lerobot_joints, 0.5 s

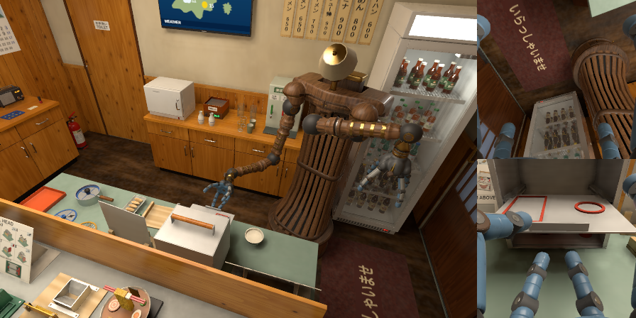R joints 40 6 -30 97 73 -37 68, 824 -230 143, 91 42 -3, 28 -66 -70, 67, tips 0 -54 179, 110 0 179, -1 32 190, -32 4 190. L joints -21 109 66 110 -117 -104 45, 485 520 543, -1 0 -100, 77 -64 0, 195, tips 0 110 179, 110 0 179, 0 -110 179, -110 0 179. Torso joints 369. Base. Camera 1583 599 1319, -60 -53 -60, -68 73 3
{"right_j1.pos": 39.6, "right_j2.pos": 6.4, "right_j3.pos": -29.7, "right_j4.pos": 97.0, "right_j5.pos": 73.0, "right_j6.pos": -36.9, "right_j7.pos": 68.1, "right_grip.pos": 34, "right_thumb_x.pos": 0.0, "right_thumb_y.pos": -54.2, "right_thumb_z.pos": 178.5, "right_index_x.pos": 109.7, "right_index_y.pos": 0.1, "right_index_z.pos": 178.9, "right_middle_x.pos": -0.8, "right_middle_y.pos": 32.3, "right_middle_z.pos": 189.7, "right_ring_x.pos": -32.4, "right_ring_y.pos": 3.7, "right_ring_z.pos": 189.9, "left_j1.pos": -21.4, "left_j2.pos": 109.0, "left_j3.pos": 66.4, "left_j4.pos": 109.7, "left_j5.pos": -116.7, "left_j6.pos": -104.5, "left_j7.pos": 44.5, "left_grip.pos": 100, "left_thumb_x.pos": 0.0, "left_thumb_y.pos": 109.7, "left_thumb_z.pos": 178.9, "left_index_x.pos": 109.7, "left_index_y.pos": 0.0, "left_index_z.pos": 178.8, "left_middle_x.pos": 0.0, "left_middle_y.pos": -109.8, "left_middle_z.pos": 178.8, "left_ring_x.pos": -109.8, "left_ring_y.pos": 0.0, "left_ring_z.pos": 178.8, "t1.pos": 368.6, "forward.pos": 0.0, "left.pos": 0.0, "turn_left.pos": 0.0}

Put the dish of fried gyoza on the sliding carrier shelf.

{"right_j1.pos": 39.7, "right_j2.pos": 6.4, "right_j3.pos": -29.7, "right_j4.pos": 96.9, "right_j5.pos": 73.2, "right_j6.pos": -37.1, "right_j7.pos": 67.9, "right_grip.pos": 33, "right_thumb_x.pos": 0.0, "right_thumb_y.pos": -45.8, "right_thumb_z.pos": 182.5, "right_index_x.pos": 101.8, "right_index_y.pos": 0.1, "right_index_z.pos": 180.9, "right_middle_x.pos": 0.3, "right_middle_y.pos": 40.3, "right_middle_z.pos": 190.7, "right_ring_x.pos": -40.4, "right_ring_y.pos": -0.3, "right_ring_z.pos": 190.9, "left_j1.pos": -21.4, "left_j2.pos": 109.0, "left_j3.pos": 66.4, "left_j4.pos": 109.7, "left_j5.pos": -116.7, "left_j6.pos": -104.5, "left_j7.pos": 44.5, "left_grip.pos": 100, "left_thumb_x.pos": 0.0, "left_thumb_y.pos": 109.7, "left_thumb_z.pos": 178.9, "left_index_x.pos": 109.7, "left_index_y.pos": 0.0, "left_index_z.pos": 178.8, "left_middle_x.pos": 0.0, "left_middle_y.pos": -109.8, "left_middle_z.pos": 178.8, "left_ring_x.pos": -109.8, "left_ring_y.pos": 0.0, "left_ring_z.pos": 178.8, "t1.pos": 368.6, "forward.pos": -0.1, "left.pos": 0.0, "turn_left.pos": 0.0}
